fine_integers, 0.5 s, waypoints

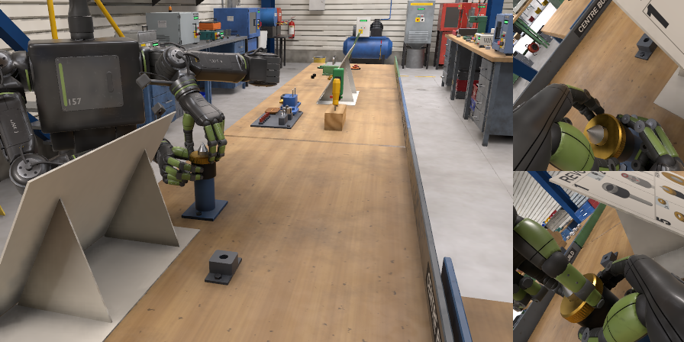R 460 196 109, 65 74 -17, 75 -66 0, 51, tips 16 13 124, 23 79 126, 6 80 125, -10 40 63, -21 39 57. L 461 196 145, 1 0 -100, -90 -44 -1, 59, tips 16 -10 125, 24 -83 126, 6 -84 125, -10 -40 65, -21 -39 59. Base. Camera 1458 -117 466, -86 39 -33, 41 91 -1
46045,19574,10886,-18851,-8543,-15801,5109,1553,1335,12445,2344,7933,12552,638,7955,12549,-991,4002,6338,-2088,3886,5691,46142,19580,14468,-26582,16672,-206,5859,1561,-1025,12464,2360,-8348,12551,607,-8421,12546,-957,-4008,6550,-2098,-3936,5892,0,0,0

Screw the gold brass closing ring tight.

46030,19578,10881,-18866,-8543,-15807,3609,1853,5435,11245,2144,5733,12152,547,5760,11845,-984,4017,5861,-1988,3886,5391,46045,19679,14405,-15761,27157,-50,4118,1721,-5001,11457,2260,-6171,12244,613,-6335,12010,-951,-4000,6024,-2016,-4046,5472,-8,0,-2
